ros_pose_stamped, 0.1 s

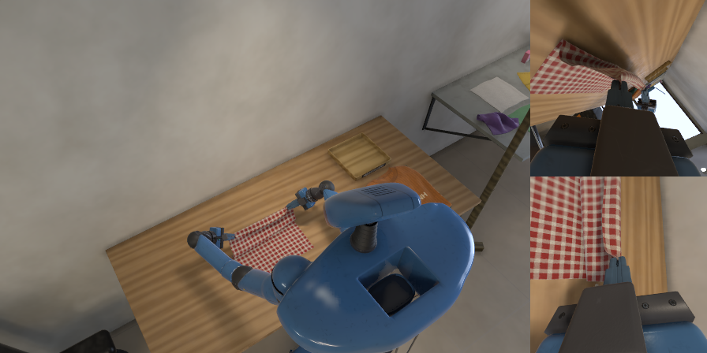R 643 -162 932, 43 63 -65, 77 12 63, 2. L 652 170 932, 7 -76 -64, 61 -47 63, 2. Base. Camera -433 598 2741, 55 -32 -77, -54 -84 -3
right_pose: {position: {x: 0.6430, y: -0.1620, z: 0.9319}, orientation: {x: -0.512, y: -0.749, z: -0.421, w: 0.001}}
right_gripper: {position: 0.0019}
left_pose: {position: {x: 0.6516, y: 0.1697, z: 0.9317}, orientation: {x: 0.852, y: 0.308, z: -0.107, w: 0.410}}
left_gripper: {position: 0.0019}
base: {forward: 0.0000, left: 0.0000, turn_left: 0.000}

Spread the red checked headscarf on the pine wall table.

right_pose: {position: {x: 0.6504, y: -0.1625, z: 0.9315}, orientation: {x: -0.515, y: -0.746, z: -0.423, w: 0.004}}
right_gripper: {position: 0.0044}
left_pose: {position: {x: 0.6582, y: 0.1698, z: 0.9303}, orientation: {x: 0.852, y: 0.310, z: -0.106, w: 0.409}}
left_gripper: {position: 0.0053}
base: {forward: -0.0001, left: 0.0000, turn_left: 0.000}
